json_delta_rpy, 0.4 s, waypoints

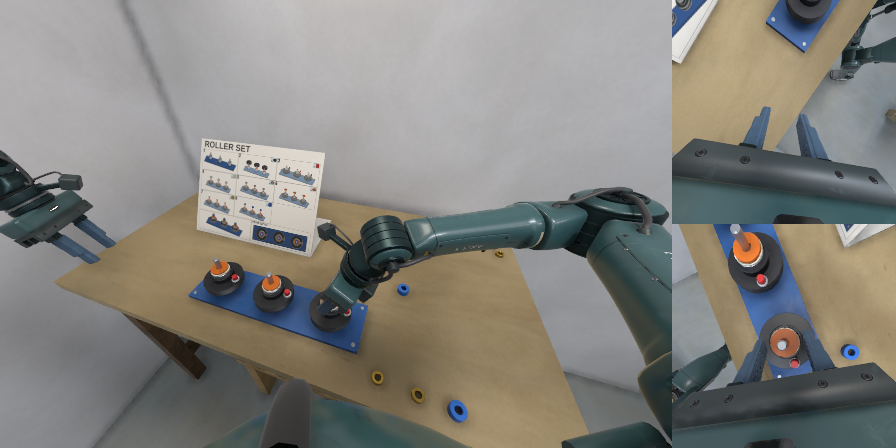R 383 -46 89, 25 34 -91, 80 -60 -1, 51. L 540 439 146, -3 -34 -94, -100 9 0, 38. Base. Camera 115 -14 489, 78 -12 -61, -16 -99 0

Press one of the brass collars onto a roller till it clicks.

{"right": {"position": {"x": 1.1, "y": -2.7, "z": 22.4}, "grip": 0.47}, "left": {"position": {"x": -9.3, "y": -17.5, "z": 8.8}}, "base": {"forward": 0.0, "left": 0.2, "turn_left": 0.0}}
